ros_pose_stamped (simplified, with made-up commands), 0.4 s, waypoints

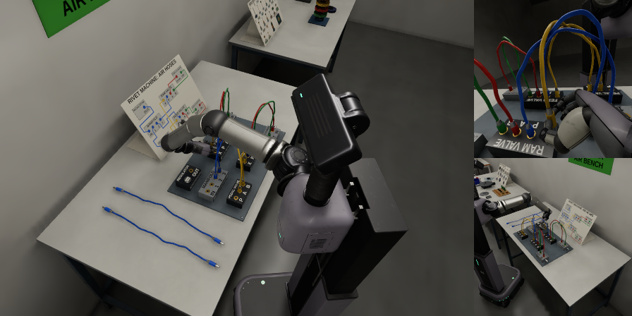R 302 -499 96, -53 -65 -54, -78 62 1, 3, tips 15 26 90, 16 47 91, 5 38 52, -9 37 47. Base. Camera 325 454 1118, -9 -65 -76, -100 9 4
pose: {position: {x: 0.3020, y: -0.4994, z: 0.0964}, orientation: {x: 0.384, y: -0.790, z: 0.204, w: 0.432}}
gripper: {position: 0.0034}
thumb: {thumb_x: 0.0151, thumb_y: 0.0264, thumb_z: 0.0901}
index: {index_x: 0.0155, index_y: 0.0465, index_z: 0.0915}
middle: {middle_x: 0.0055, middle_y: 0.0384, middle_z: 0.0523}
ring: {ring_x: -0.0085, ring_y: 0.0369, ring_z: 0.0466}
base: {forward: 0.0000, left: 0.0000, turn_left: 0.000}

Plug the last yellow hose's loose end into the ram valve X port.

pose: {position: {x: 0.2866, y: -0.5141, z: 0.0744}, orientation: {x: 0.393, y: -0.778, z: 0.192, w: 0.451}}
gripper: {position: 0.0000}
thumb: {thumb_x: 0.0152, thumb_y: 0.0386, thumb_z: 0.0841}
index: {index_x: 0.0186, index_y: 0.0344, index_z: 0.0829}
middle: {middle_x: 0.0055, middle_y: 0.0385, middle_z: 0.0509}
ring: {ring_x: -0.0085, ring_y: 0.0369, ring_z: 0.0458}
base: {forward: 0.0001, left: 0.0000, turn_left: 0.000}
